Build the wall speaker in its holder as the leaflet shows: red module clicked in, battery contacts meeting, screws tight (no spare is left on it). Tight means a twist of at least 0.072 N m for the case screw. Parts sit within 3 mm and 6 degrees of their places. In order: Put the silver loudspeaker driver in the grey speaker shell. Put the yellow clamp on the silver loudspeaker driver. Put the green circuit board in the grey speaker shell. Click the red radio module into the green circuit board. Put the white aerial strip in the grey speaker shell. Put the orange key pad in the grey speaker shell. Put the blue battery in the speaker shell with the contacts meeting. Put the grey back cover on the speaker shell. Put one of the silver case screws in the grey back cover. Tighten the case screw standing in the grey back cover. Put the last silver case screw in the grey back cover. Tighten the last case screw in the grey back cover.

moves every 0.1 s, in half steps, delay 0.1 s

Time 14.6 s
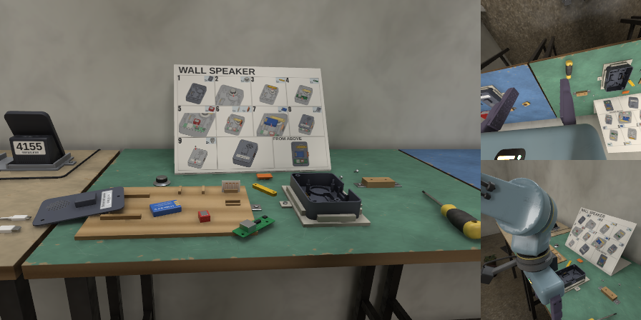C518 R611503348500600500401500489072e582428275

hold
B503500506
B512500520
B522500538
B531499552
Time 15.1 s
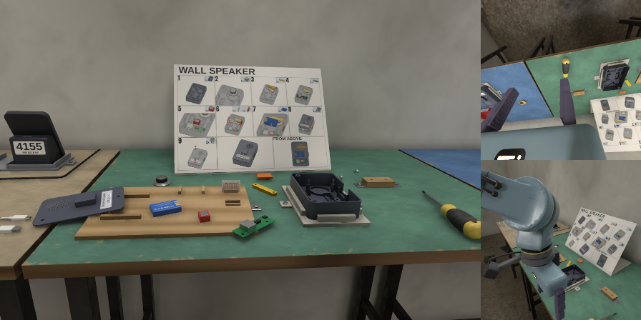C518 R606502352500600501401500485072e581428278

B535498558
B535497558
B526496550
B511498535
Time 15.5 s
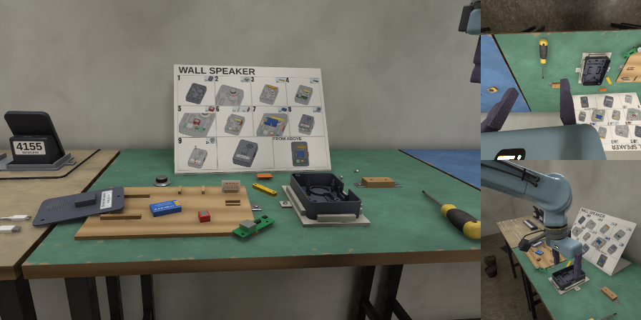C518 R585503372500600500405500469072e573428293

B500500517
hold
hold
hold
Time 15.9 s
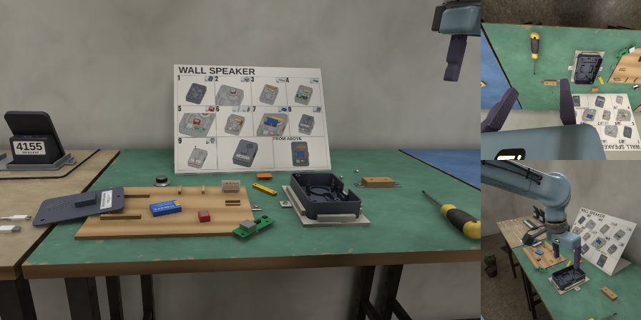C518 R580503373500600500407500464072e570428296

hold
hold
hold
R475510510501498502466
R446520521502494503500
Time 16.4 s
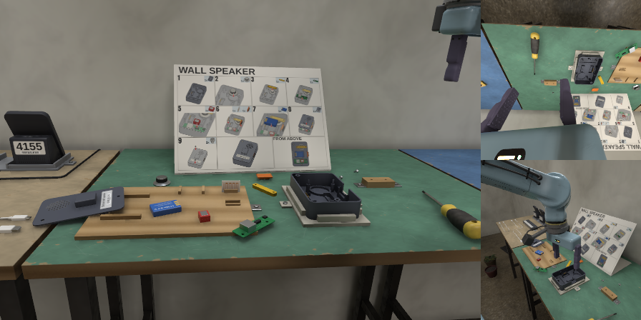C518 R580503373500600500407500464072e570428296

R421530531504490502500
R406534537505488504500
R397538541505488507500
R395538539506488505500
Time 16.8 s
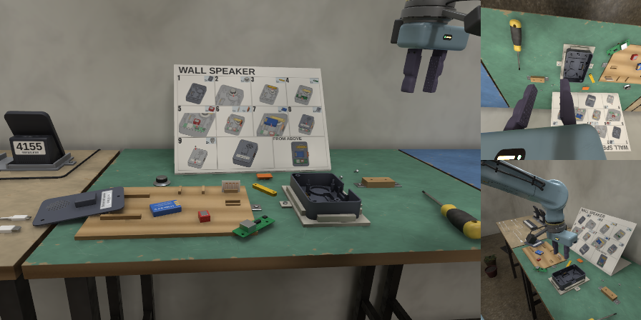C518 R564508379497600503409498458038e568430301

R397538538506488505500
R397538538506488505500
R397540541506488505500
R395538542506488505500
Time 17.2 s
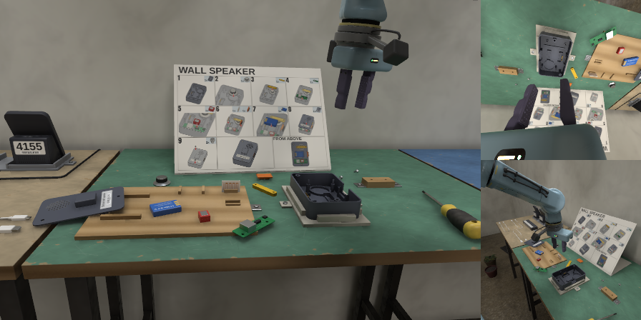C518 R541517387493600506413497450038e564434312

R397538541506488505500
R397538541508488504500
R397538541508488504500
R397538541506488505500
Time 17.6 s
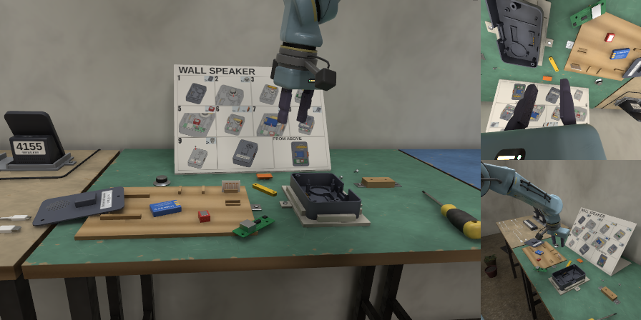C518 R518525396488599510419496442038e556440324

R397538541506488505500
R397538538508488504500
R398538539508488504500
R397538541508488504500
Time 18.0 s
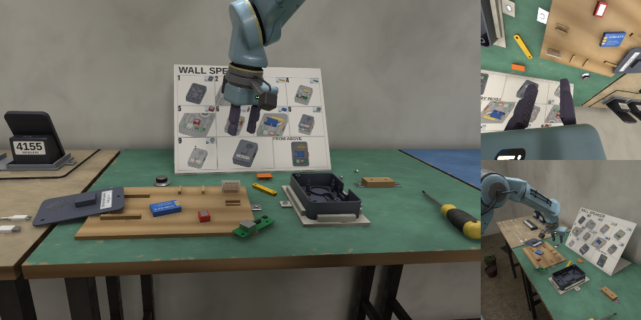C518 R495534404484598513425496434038e545450335

R397538541507488503500
R397538541507488503500
R399540541508490504500
R404542540508490504500
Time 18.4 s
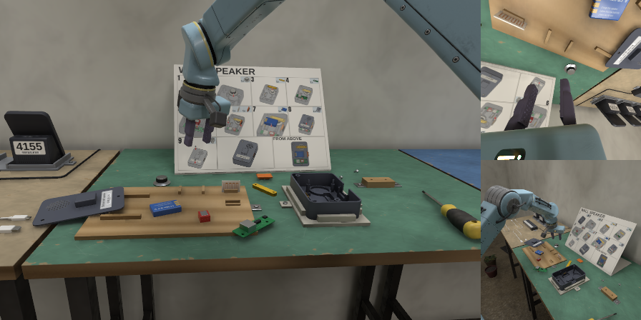C518 R472542412480597516431498428038e531465345

R418546533508490504500
R435550526507492503500
R463548516
R484546509
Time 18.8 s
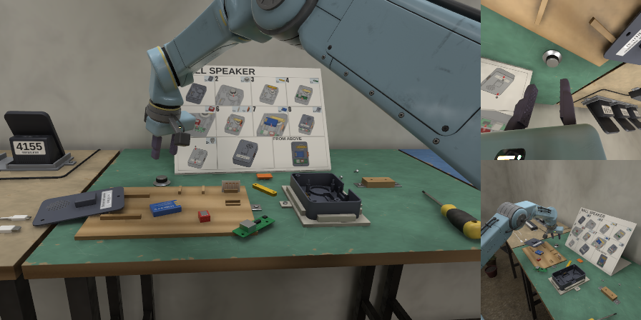C518 R454552419476595519436499423038e518483350

R498526504
hold
hold
R501500502
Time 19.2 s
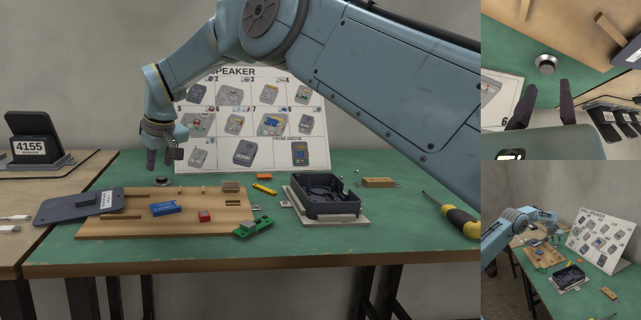C518 R451558420476595519437500423038e516488352

hold
R503510500
R509526499
R509532499498498501500
R504526499
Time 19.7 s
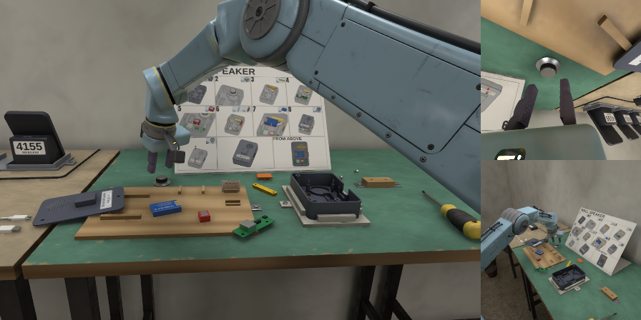C518 R452561420476595519437500423038e516488352

R503518500500500500500
R501512502
R501506502
hold
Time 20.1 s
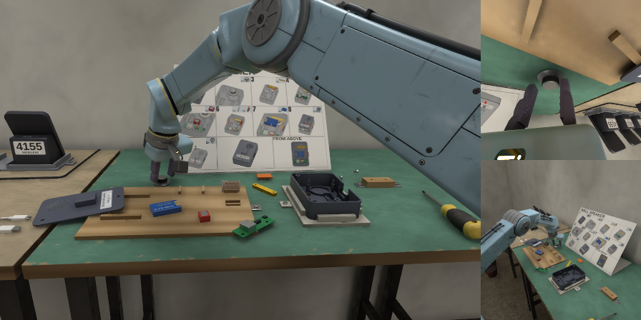C518 R453565420476595519437499422038e517490353

R500500500500500500462
hold
hold
hold
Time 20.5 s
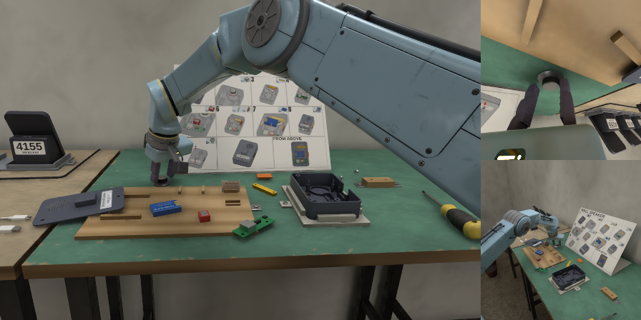C518 R453566420476595519437499422030e517490353

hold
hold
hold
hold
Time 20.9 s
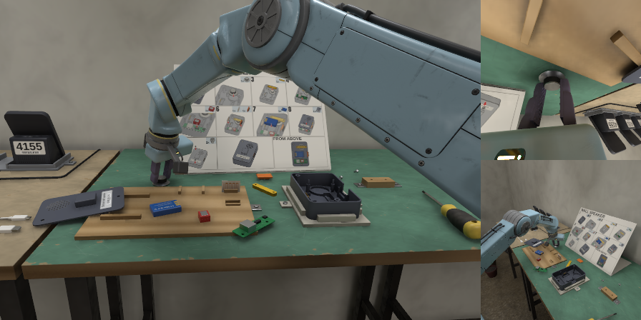C518 R453566420476595519437499422024e517490353

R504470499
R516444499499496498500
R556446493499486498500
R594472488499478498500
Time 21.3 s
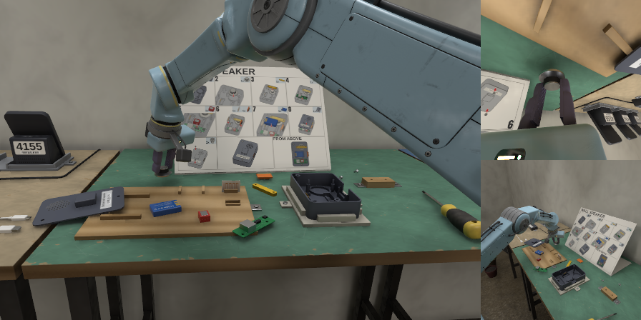C518 R456558420476595518439499421025e518486352

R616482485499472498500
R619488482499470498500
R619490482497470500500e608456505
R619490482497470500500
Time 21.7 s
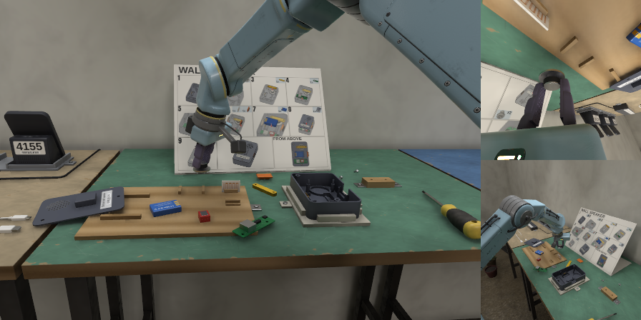C518 R481555417474596513457500410025e538472353

R619492482498470501500
R618492483498472501500
R621492484500472500500
R619490482500470500500
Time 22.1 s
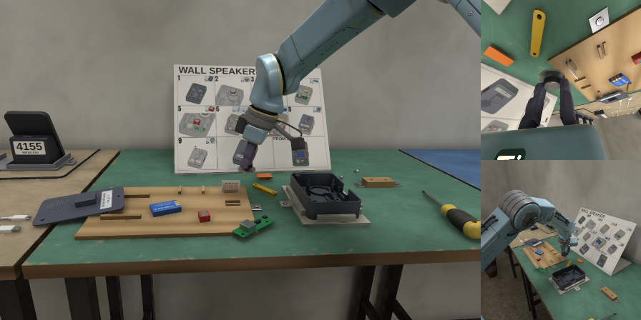C518 R507553414471596506478499403024e561465352

R619490482500470503500
R616492485500470503500
R613498484500472503500
R603504487500474503500
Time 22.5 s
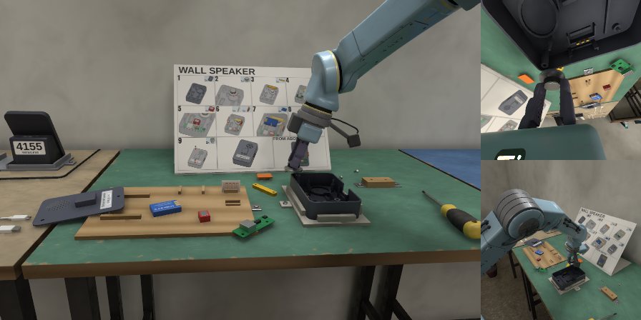C518 R533551410469595500501500400024e581462349

R569522491500484503500
R533536494500492500500
R510526498500496500500
hold
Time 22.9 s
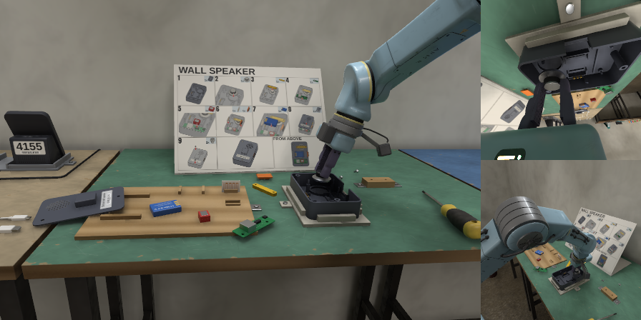C518 R546556408468595496511500401024e593465347

hold
hold
R498512504500500497500
R499522508501500494500
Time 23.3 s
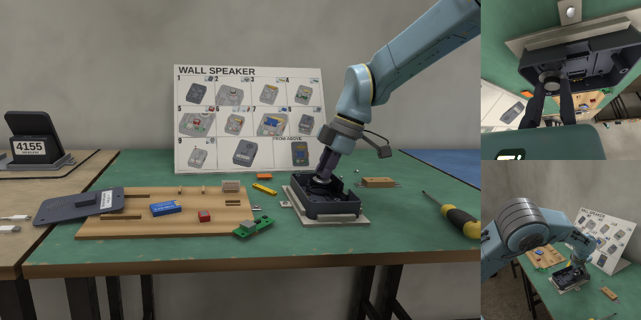C518 R546556408468595496512500401024e593465348

R497526507
R501522502
R500516500
R500510500
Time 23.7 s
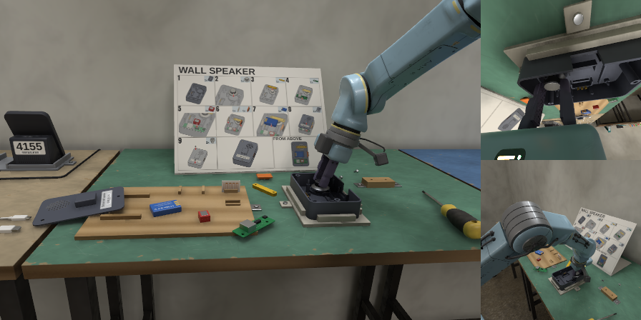C518 R546562409470595496512500401024e592468350

R500508500
R500506500
R500504500
hold
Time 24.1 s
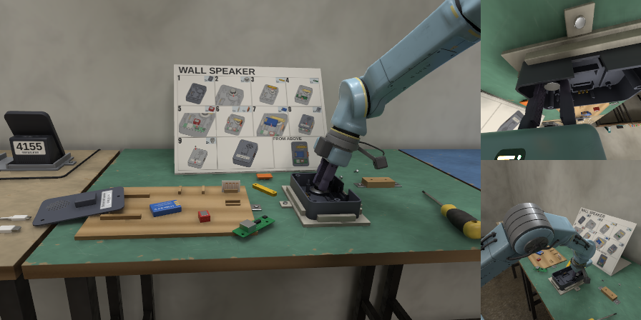C518 R546563410470595497512500401024e592469351

hold
R500502500500500500510
hold
hold
hold
